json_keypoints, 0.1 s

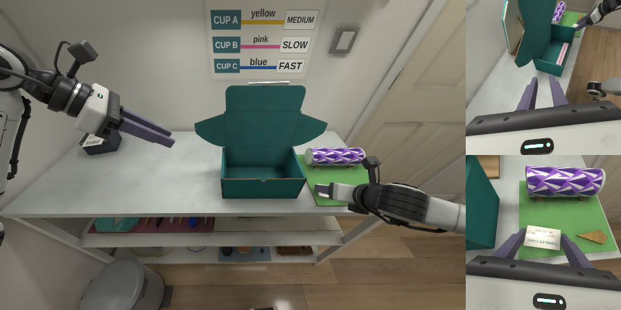R 443 -383 30, 62 -17 -77, -27 -96 0, 90. L 494 141 254, 27 -62 -73, -91 -41 0, 30. Base. Head -4 43. Camera 153 -6 499, 73 -6 -68, -8 -100 0
{"right": {"points": [369.3, -362.6, 122.4, 458.2, -330.6, 30.3, 428.3, -436.3, 30.1]}, "left": {"points": [460.9, 216.0, 342.0, 471.0, 131.0, 254.3, 516.5, 151.3, 254.1]}, "base": [0.0, 0.0, 0.000], "head": [-0.076, 0.749]}

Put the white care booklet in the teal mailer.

{"right": {"points": [374.2, -361.3, 157.2, 462.3, -329.9, 64.9, 434.1, -433.0, 64.8]}, "left": {"points": [460.7, 216.2, 342.1, 470.9, 131.2, 254.4, 516.4, 151.4, 254.2]}, "head": [-0.079, 0.748]}
